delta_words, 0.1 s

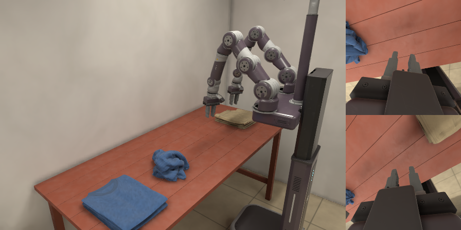R 420 637 1789, -7 100 6, 93 4 38, 28. L 224 638 1564, -7 100 4, 92 4 39, 28. Base. Camera 1690, -1 38 93, 100 2 0

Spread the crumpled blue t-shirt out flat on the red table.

R away 1 L away 1 B507563501
